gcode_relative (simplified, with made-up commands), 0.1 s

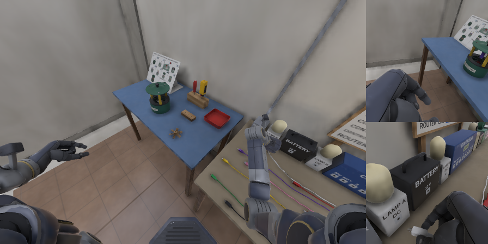R 521 -486 83, 51 -27 -81, -45 -89 1, 2, tips 16 34 125, 16 58 125, 7 45 63, -10 42 56, -22 42 51. L 361 382 261, 45 -56 -70, -78 -62 0, 12, tips 15 -27 124, 15 -65 126, 6 -44 74, -10 -40 66, -21 -39 59. Base. Head 0 46. Camera 112 0 673, 70 0 -72, 0 -100 0

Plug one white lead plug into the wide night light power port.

T1 G91 G1 X5.4 Y-0.3 Z-2.2 A-0.1 B-0.5 C-4.0 S0.6
T2 G91 G1 X0.0 Y0.0 Z0.0 A0.0 B0.0 C0.0 S11.9
